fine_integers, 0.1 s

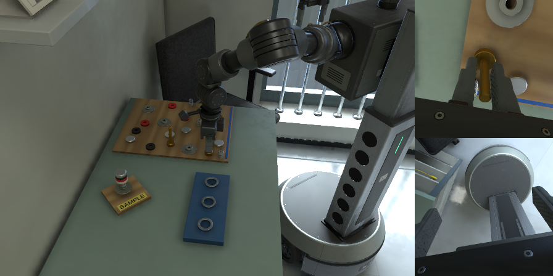R 312 55 1075, 0 0 -100, 0 -100 0, 110. L 120 642 825, 0 0 -100, 78 -63 0, 18. Base. Camera -642 1152 1616, 64 -42 -64, -53 -85 2
31151,5530,107514,31416,15,5,11000,12036,64213,82485,28325,13551,0,1800,0,0,0

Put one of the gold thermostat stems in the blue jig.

31164,5530,107511,31418,14,6,11000,12072,64244,82514,28329,13552,0,34,-2,0,1
